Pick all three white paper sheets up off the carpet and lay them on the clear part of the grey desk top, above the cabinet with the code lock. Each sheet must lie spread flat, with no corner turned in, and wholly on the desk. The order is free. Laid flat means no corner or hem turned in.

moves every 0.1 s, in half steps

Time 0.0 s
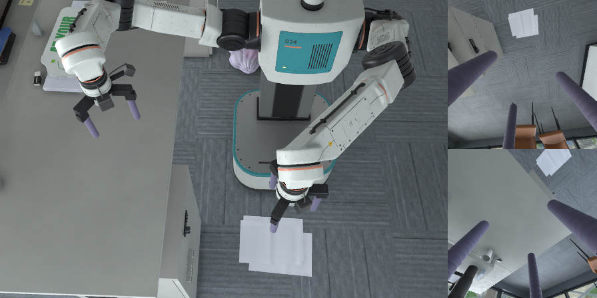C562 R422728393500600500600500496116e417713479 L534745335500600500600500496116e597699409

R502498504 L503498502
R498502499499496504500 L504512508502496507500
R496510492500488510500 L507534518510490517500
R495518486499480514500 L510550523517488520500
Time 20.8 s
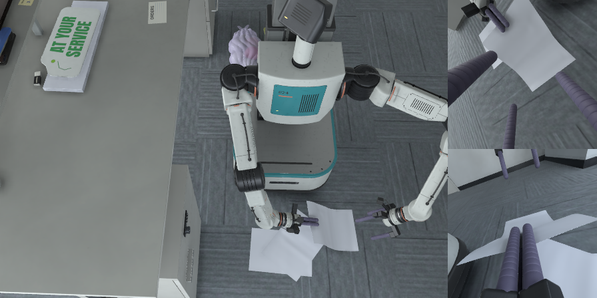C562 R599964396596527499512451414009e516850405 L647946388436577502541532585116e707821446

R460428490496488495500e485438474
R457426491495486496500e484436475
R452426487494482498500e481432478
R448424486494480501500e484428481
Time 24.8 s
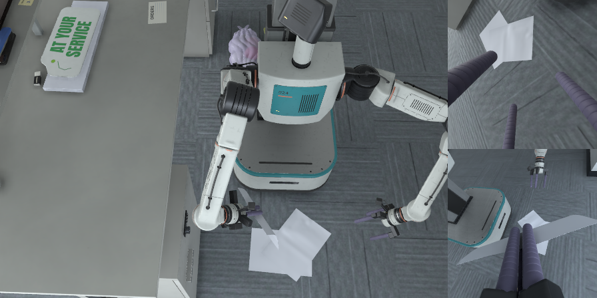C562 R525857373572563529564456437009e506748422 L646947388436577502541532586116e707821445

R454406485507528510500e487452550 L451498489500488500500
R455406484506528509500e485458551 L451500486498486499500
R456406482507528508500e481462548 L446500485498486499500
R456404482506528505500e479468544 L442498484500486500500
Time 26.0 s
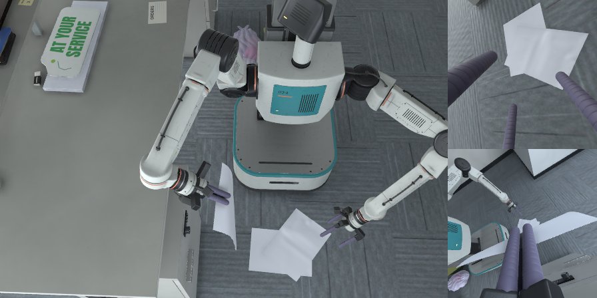C562 R496790358577563488508471405009e490728452 L605949377439577478507532595116e694823425

R467400470498526483500e463500520 L433504483498482499500
R468398469496526482500e466500519 L432504481500482500500
R470398467493526480500e470500517 L436506482500482500500
R468396466491528478500e474500515 L438506483500482500500
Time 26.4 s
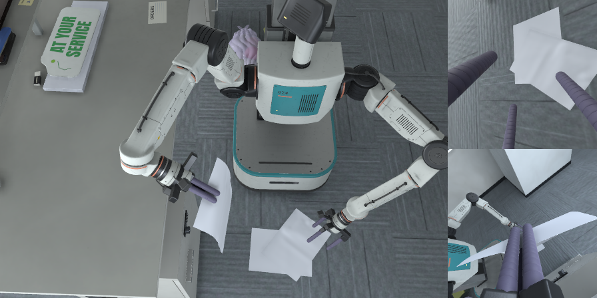C562 R489767351581551471486469406009e482728457 L590950373443577470493532595116e683825414

R462398467490528480500e479500514 L439506485500482500500
R457402468489528482500e486500512 L440506483498484499500
R448404469488530483500e492498511 L442506484498484499500
R443410470488532486500e496498509 L444506485499484502500
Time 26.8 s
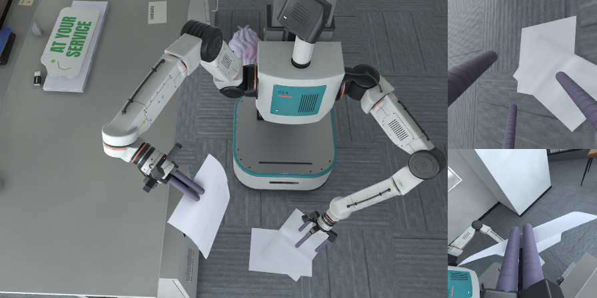C562 R479745343578537450461466414009e478727461 L576952369448577463481532593116e670827406

R432418474487534490500e500498507 L448506486499486502500
R422428477488536493500e504500505 L451508489500488500500
R412440481491536498500e504500501 L454506488498488499500
R404452485493536502500e504500495 L460506490498488499500
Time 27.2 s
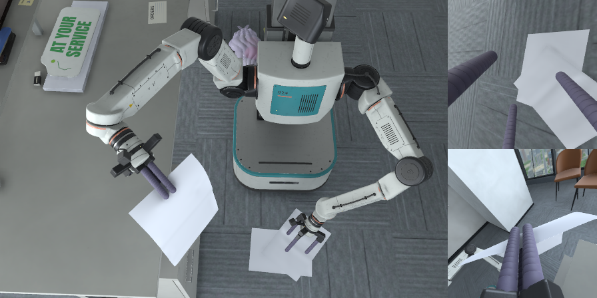C562 R464731338566529431441463428009e478727462 L566954366451577458473532591116e660831401

R397468491496536505500e503502492 L475502494
R392484497501536508500e501504488 L493500500500498500500
R392498501504534511500e498506483
R391506506506532512500e496508479
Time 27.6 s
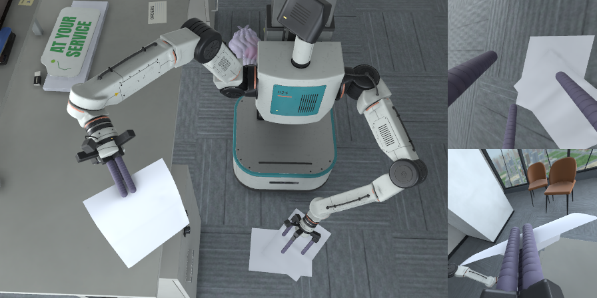C562 R437725337541532415425459448009e477728460 L562955365453577456469532589116e656832400

R390512507509532512500e494512478
R392516511510534510500e494512475
R395520517510534510500e500510477
R406524522511534508500
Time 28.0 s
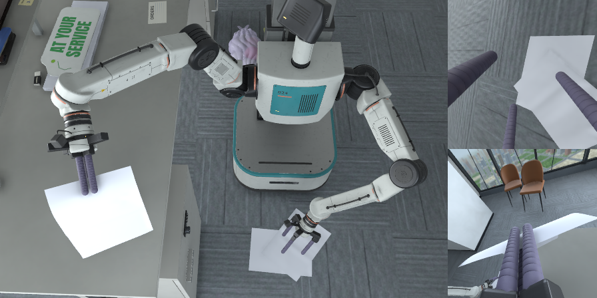C562 R413729339517540410417456465009e475730456 L562955365453577456469532589116e656832400

R431538536515534506500
R457552551516532505500 L500498500
R484560565522526501500
R500566577530516500500e556488499
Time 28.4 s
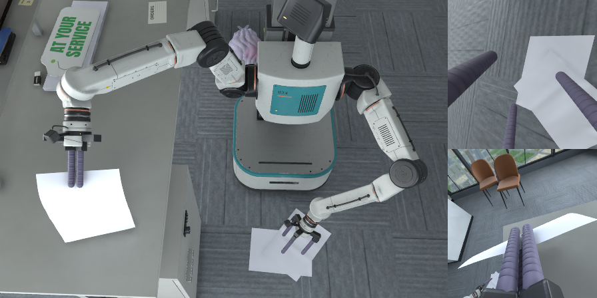C562 R402739349496550414412457480009e485727457 L562955365453577456469532589116e656832400

R507568580536508499500e540494497
R510570580537502498500e526498495
R509572574531500496500e529504482
R509576564522500497500e531504478
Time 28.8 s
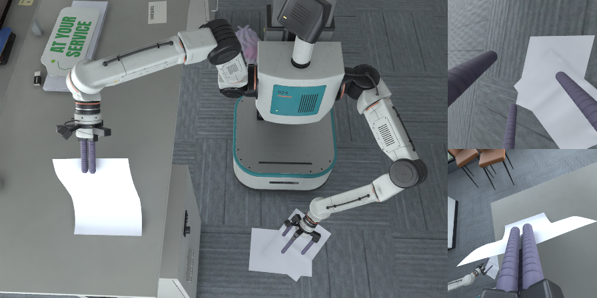C562 R403754366493569428410464474009e493726457 L562955365453577456469532589116e656832400

R507580550510498500500e536508475
R507580540497498500500e533506480
R506582529493500500500e524504488
R503580522490500500500e520510477
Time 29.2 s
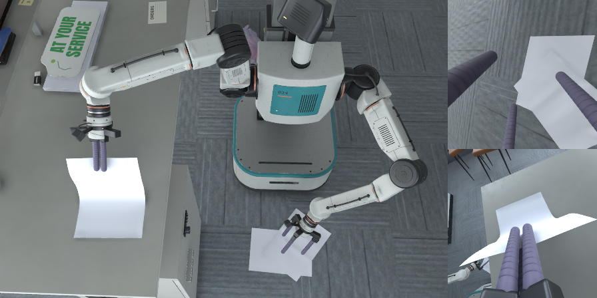C562 R404773375493570429410464474009e501727454 L562955365453577456469532589116e656832400

R502578517e513512470
R502576514e504510475
R503568512503500500500e498510479
R503564510507500500500e498512476
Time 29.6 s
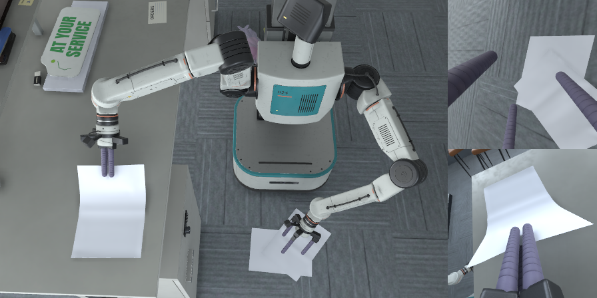C562 R404790378493568427410464474009e502729449 L562955365453577456469532589116e656832400

R502558507510500500500e496514472
R502550507514500498514
R500528503524500498500
R500506497532500497524
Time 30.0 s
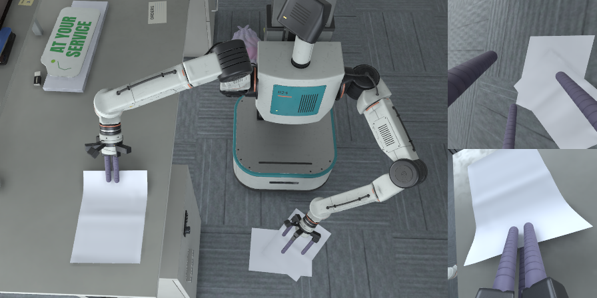C562 R404801379494576436410468470022e501732443 L562955365453577456469532589116e656832400

R502496494535500496500
R501498496535500496507e493528460
R500498500531500498500
R500498503526500499505
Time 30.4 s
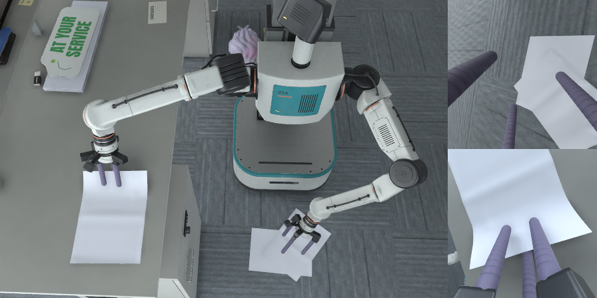C562 R404801378496591458409479463040e499737435 L562955365453577456469532589116e656832400

R503490512518500499500
R504482521513500500508
R503460522506500499500
R503444520
